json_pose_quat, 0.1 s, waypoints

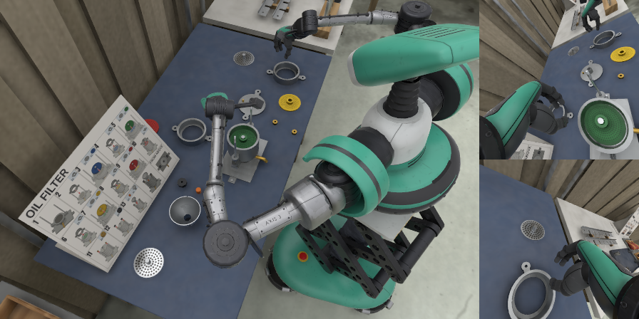R 605 -233 861, -1 1 -100, 96 -27 -1, 33, tips 15 23 124, 23 71 125, 6 71 125, -10 40 66, -22 39 59. L 477 209 952, 4 -4 -100, -82 57 -6, 24, tips 15 -27 124, 24 -66 125, 6 -66 125, -10 -40 66, -21 -39 59. Base. Camera -40 643 1810, 37 -37 -85, -71 -71 -1
{"right": {"position": [0.605, -0.233, 0.861], "rotation": [0.008, -0.796, -0.605, -0.001], "gripper": 0.033, "thumb": [0.015, 0.023, 0.124], "index": [0.023, 0.071, 0.125], "middle": [0.006, 0.071, 0.125], "ring": [-0.010, 0.040, 0.066], "little": [-0.022, 0.039, 0.059]}, "left": {"position": [0.477, 0.209, 0.952], "rotation": [0.011, -0.464, 0.885, -0.026], "gripper": 0.024, "thumb": [0.015, -0.027, 0.124], "index": [0.024, -0.066, 0.125], "middle": [0.006, -0.066, 0.125], "ring": [-0.010, -0.040, 0.066], "little": [-0.021, -0.039, 0.059]}, "base": [0.000, 0.000, 0.000]}

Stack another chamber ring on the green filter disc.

{"right": {"position": [0.602, -0.230, 0.849], "rotation": [0.007, -0.815, -0.580, -0.001], "gripper": 0.030, "thumb": [0.015, 0.028, 0.124], "index": [0.023, 0.069, 0.125], "middle": [0.006, 0.069, 0.125], "ring": [-0.010, 0.040, 0.065], "little": [-0.021, 0.039, 0.059]}, "left": {"position": [0.471, 0.230, 0.947], "rotation": [0.013, -0.468, 0.884, -0.026], "gripper": 0.025, "thumb": [0.015, -0.028, 0.124]}}
